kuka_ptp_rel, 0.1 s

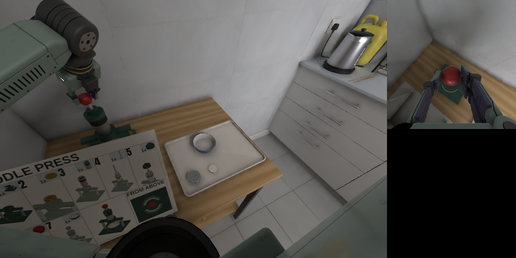R joints -64 109 66 111 98 98 -79, 748 94 297, 50 29 -82, 52 -85 1, 40. Torso joints 606. Base. Head -26 47. Camera 227 -36 576, 61 -31 -73, -45 -90 0

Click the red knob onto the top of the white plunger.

PTP_REL {A1 -0.06, A2 0.03, A3 0.09, A4 0.36, A5 0.20, A6 -0.03, A7 -0.24}
GRIP(55.6)
